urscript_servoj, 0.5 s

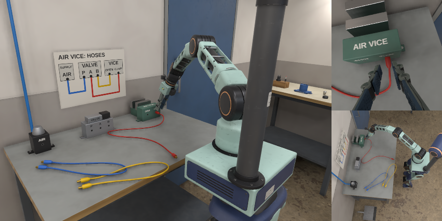R joints 30 62 3 58 19 39 134, 735 -300 89, 46 3 -89, 9 -100 1, 28. Torso joints 424. Base. Camera -303 623 540, 69 -65 -32, -68 -73 1
servoj([0.5151, 1.0740, 0.0518, 1.0115, 0.3254, 0.6750, 2.3359])
rq_move(204)
set_torso([0.424])
set_base([0.000, 0.000, 0.0000])

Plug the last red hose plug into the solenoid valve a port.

servoj([0.6535, 0.9820, 0.2170, 1.1655, 0.3053, 0.7576, 1.9295])
set_base([0.000, 0.000, 0.0001])
